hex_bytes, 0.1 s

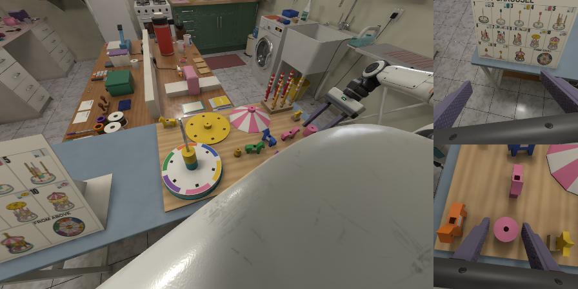R 410 452 440, -48 86 -16, -31 0 95, 60. L -433 145 -200, -39 76 51, 80 0 60, 128. Base. Head -37 52. Camera 496, 0 78 62, 100 0 0

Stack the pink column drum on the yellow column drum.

7EE7FE82A80080080088D800800800800800800000800800800800800
